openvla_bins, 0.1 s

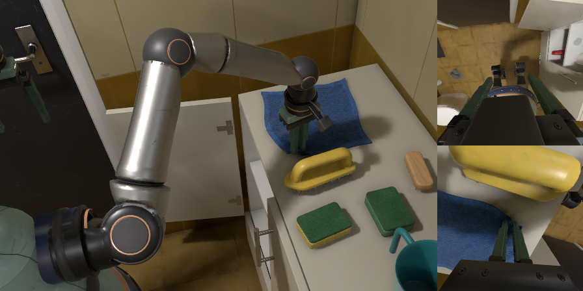R 187 5 1075, 10 65 76, -90 38 -20, 10. L -393 -49 911, 11 66 74, 97 -23 6, 80. Camera 1686, -11 -66 -74

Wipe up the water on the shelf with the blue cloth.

127 128 128 128 128 128 23 128 128 128 128 128 128 255
